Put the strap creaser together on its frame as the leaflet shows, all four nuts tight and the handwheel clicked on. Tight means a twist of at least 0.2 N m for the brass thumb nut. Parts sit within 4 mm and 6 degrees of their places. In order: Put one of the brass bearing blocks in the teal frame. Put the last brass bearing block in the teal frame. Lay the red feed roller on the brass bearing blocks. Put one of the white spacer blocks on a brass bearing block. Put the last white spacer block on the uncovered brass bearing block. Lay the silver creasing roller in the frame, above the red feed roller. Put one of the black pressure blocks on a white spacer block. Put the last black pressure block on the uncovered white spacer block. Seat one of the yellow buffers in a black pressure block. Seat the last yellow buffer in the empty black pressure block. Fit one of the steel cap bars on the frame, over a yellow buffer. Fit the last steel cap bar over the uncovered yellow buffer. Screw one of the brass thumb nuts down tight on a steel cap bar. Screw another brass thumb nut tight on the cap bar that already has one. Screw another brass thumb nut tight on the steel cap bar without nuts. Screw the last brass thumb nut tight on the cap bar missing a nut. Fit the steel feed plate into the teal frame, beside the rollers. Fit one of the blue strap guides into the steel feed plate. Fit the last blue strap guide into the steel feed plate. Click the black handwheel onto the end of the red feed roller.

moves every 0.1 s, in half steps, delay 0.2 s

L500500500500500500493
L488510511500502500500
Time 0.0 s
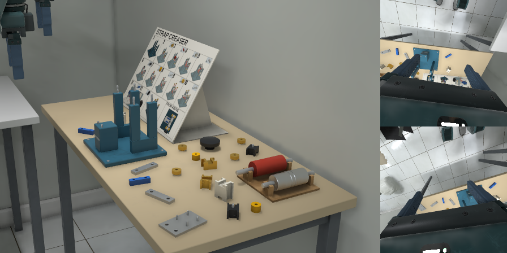C521 R405574523500600500462500592110e404552455 L404564591500600501463500593110e351520642

L468526532500508500487
L450542550500512500500
L438552561500514500490
L432556564500516500500
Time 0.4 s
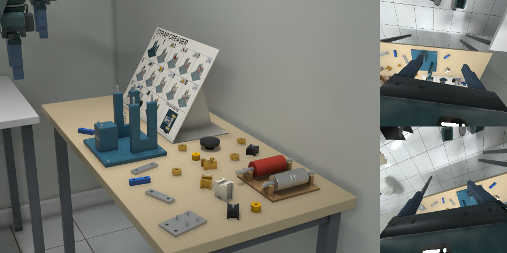C521 R405574523500600500462500592110e404552455 L400567595501600501466500594094e348521646

L432556564498518502490
L431556567498516502500e427532559
L433556566500516502490
L432556564500516502500
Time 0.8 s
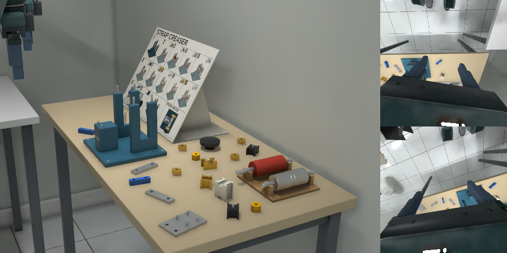C521 R405574523500600500462500592110e404552455 L384581610500600500479500598075e331530664

L432556564500516500490
L433556566500516500500
L433556566500516502490
L431556567500516502500
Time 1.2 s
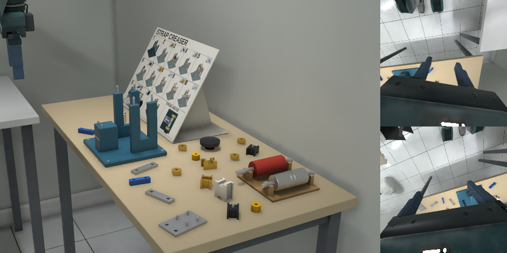C521 R405574523500600500462500592110e404552455 L369593624501600500491500600056e313539674

L432556564500516500497
L446552553502514500500
L466548532502508502500
L483536516500504502500
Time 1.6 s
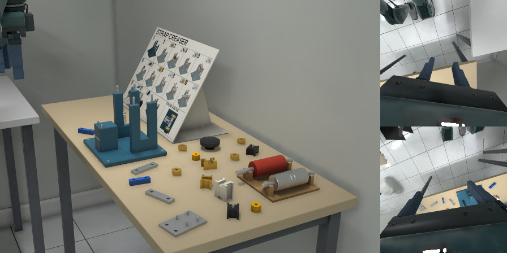C521 R405574523500600500462500592110e404552455 L356605637500600500502500600044e292546677

hold
hold
hold
L500500500
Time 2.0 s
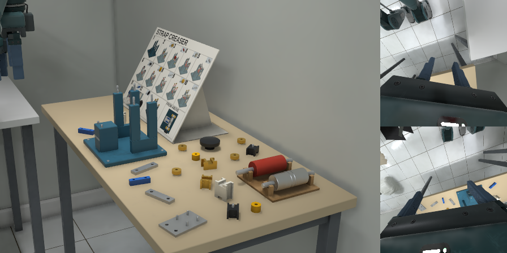C521 R405574523500600500462500592110e404552455 L353609639499600500504500600044e289548677

hold
B501500500
B506497502
B516492504
B528486507
B539481509
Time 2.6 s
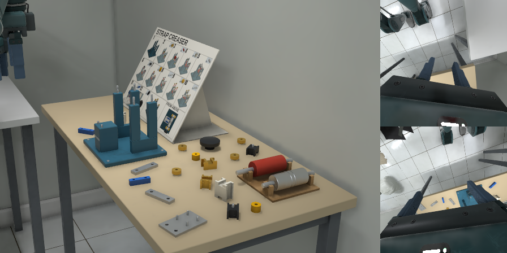C521 R408574523500600500461500592110e408552455 L355609639500600500504500600044e291548677

B547478511
B553475512
B557473514
B559472514
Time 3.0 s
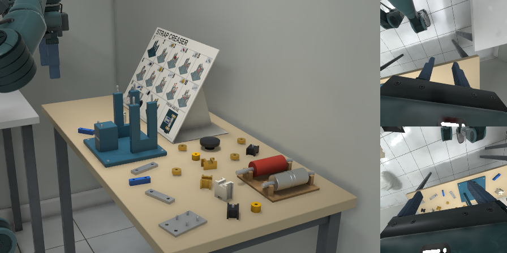C521 R426574525500600500459500591110e424552457 L371609640500600500501500600044e303548676

B559472514
B557473514
B552475513
B545478511
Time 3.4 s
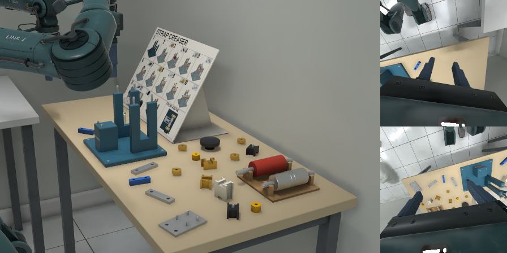C521 R458574529500600500454500589110e462552461 L398609641499600500496500600044e330548674

B536483508
B527488506
B517492504
hold
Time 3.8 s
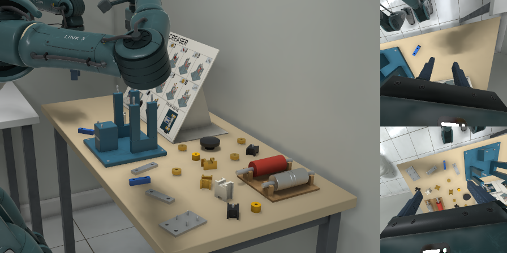C521 R477574532500600500452500588110e483552465 L413609643499600500494500600044e345548674

hold
hold
hold
hold
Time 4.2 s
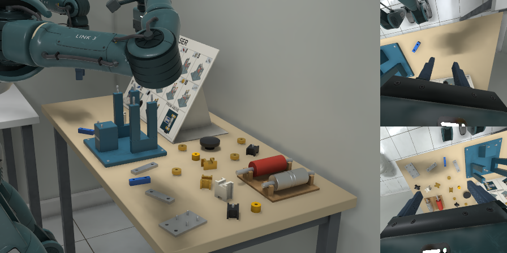C521 R478574533500600500452500588110e484552465 L414609643500600500493500600044e346548673

hold
hold
hold
R505516505497528507495e499488494
R508534510496554511490e495474489 Le500502500
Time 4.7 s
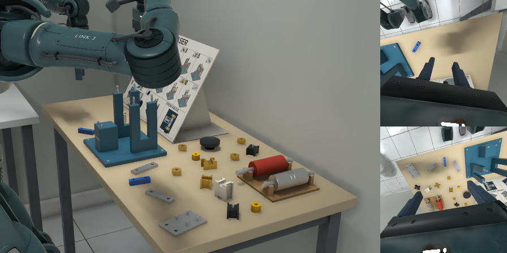C521 R478574533500600500452500588110e485552465 L414609643499600500493500600044e346548673

R509542512497566515500e493472485 Le500502498
R509540514498566517494e496490491
R511540514500568516500e496506493
R512542516501568514495
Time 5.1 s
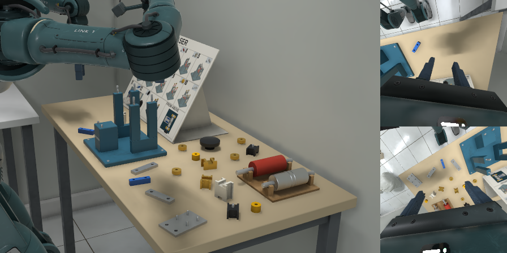C521 R480581535491600499488500599096e484548463 L414609643499600500493500600044e346548673

R510542516505568513500
R510540516507566515495
R512538518509566514500
R515540519509566512495
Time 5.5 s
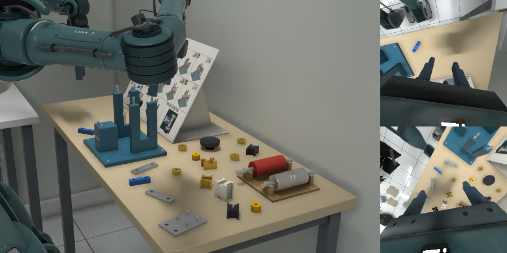C521 R482588538482598506532500595090e483550461 L415609643499600500493500600044e346548673

R515540519510566510500
R517540519512568510495
R516540517514568509500
R518540518514566507496
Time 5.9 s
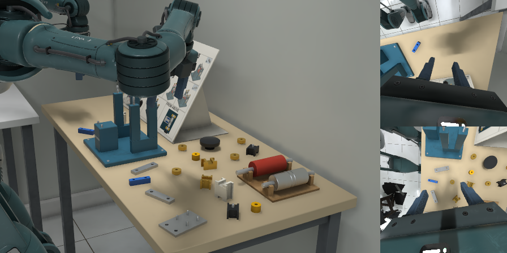C521 R485597542479595522573500569080e480555457 L415609643499600500493500600044e346548673

R520538518515568505500e479508472
R520538518517568502495e480506476
R520538516516568500500e483508477
R522540516516566498495e489512488
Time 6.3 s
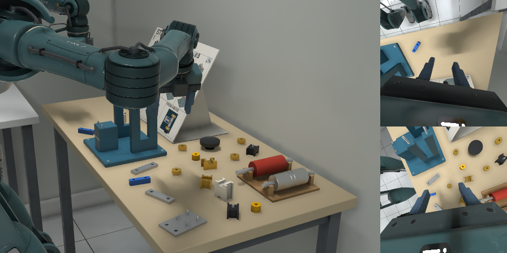C521 R489606547492590542598500518067e475558450 L415609643499600500493500600044e346548674

R524538515516566497500
R523538513515568495495
R523540511515568493500
R525538511514568491495
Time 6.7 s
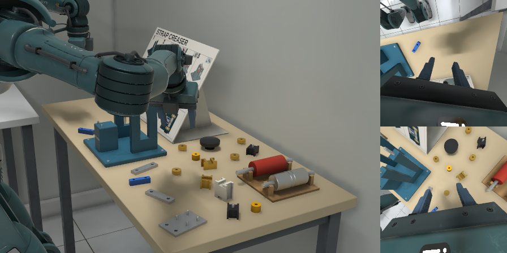C521 R493614550513586550597499476061e474560448 L414609643499600500493500600044e346548673

R525538509514570489500
R525536509512568489495
R522534505510564488500
R521534503508560488500e519544565
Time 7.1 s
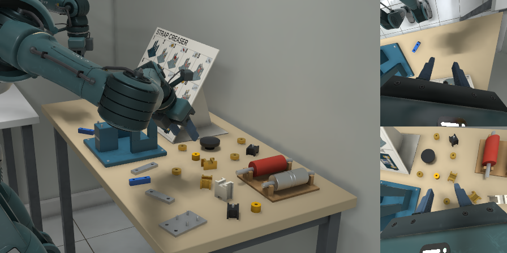C521 R499623552545578543569499428047e476572455 L415609643499600500493500600044e346548673

R518534506506550488500e541492573
R520534506504538491500e552452577
R519526502503524493500e537456557
R510516500502512498503e515484529
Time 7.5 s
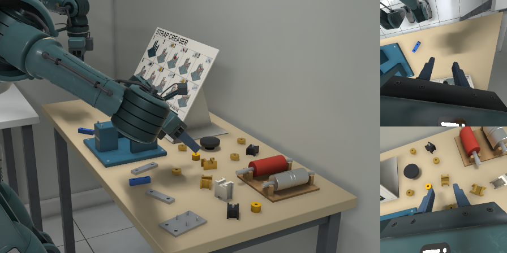C521 R503631554565572524536499407046e483573470 L414609643499600500493500600044e346548674

R504508499
R502502498500500500496
hold
hold
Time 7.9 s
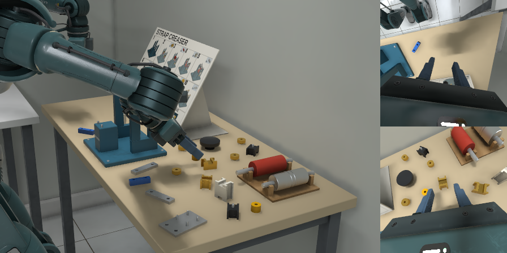C521 R505634554568571520528500404049e485571474 L414609643499600500493500600044e346548674

hold
hold
R510514506498500502500
R519526512e504504518
R523530513e506498519
